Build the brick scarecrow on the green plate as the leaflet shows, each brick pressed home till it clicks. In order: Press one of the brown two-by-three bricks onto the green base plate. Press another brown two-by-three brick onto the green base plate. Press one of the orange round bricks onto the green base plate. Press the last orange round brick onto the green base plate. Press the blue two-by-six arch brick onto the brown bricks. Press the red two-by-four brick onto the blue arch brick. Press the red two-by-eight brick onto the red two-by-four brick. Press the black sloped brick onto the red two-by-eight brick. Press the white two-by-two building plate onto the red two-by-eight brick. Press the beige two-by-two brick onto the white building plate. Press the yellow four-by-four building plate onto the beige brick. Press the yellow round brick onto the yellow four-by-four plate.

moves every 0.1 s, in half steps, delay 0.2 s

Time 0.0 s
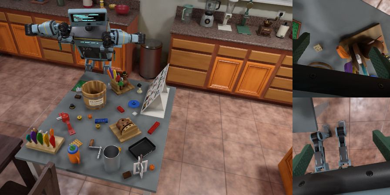C539 R333739704500600501400500503110e257698711 L427744679500600500600500497110e498702708

hold
R500496500 L500494500e501506496
R500484500e503506488 L500482500e499514487
R500468500e507504481 L500468500e498510485
R500456500e508490486 L500456500498500499500e495500486
R499446502498500499500e509478490 L500446500e491492487
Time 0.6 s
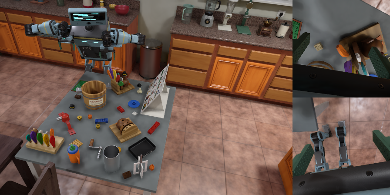C539 R333736704500600501400500503110e258699710 L427741679500600500600500497110e498703706

R499448502e508474494 L502448501e493484490
R500454500e507470496 L500454500e493478494
R500456500e507468498 L500456500e493476496
R500454500e506466500 L500454500e493476496
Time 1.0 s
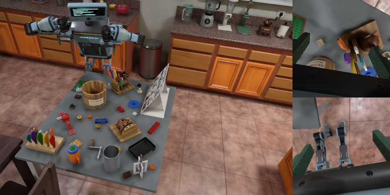C539 R333724705500600500400500503110e259695708 L427730679500600499600500497110e496701704

R500456500e506468500 L500456500e492476498
R500458500e506470500 L500458500e492478498
R501464498e504472501 L500466500e494480500
R501480498502500501500e504482501 L501482498502500501500e494490500
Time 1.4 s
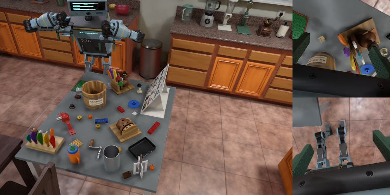C539 R333714705500600500400500503110e260688708 L427720679500600499600500497110e494696703

Re503500497 Le495510496
L500504500
hold
L500494500
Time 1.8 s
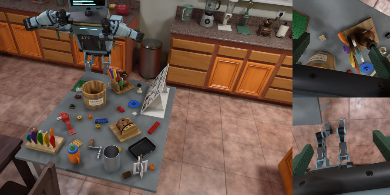C539 R333711704500600501400500502110e261684708 L427717679499600500600501497110e493694703

hold
R501502496500500500460
R507512483498502501460e500492500
R513524466496502501461e504486501
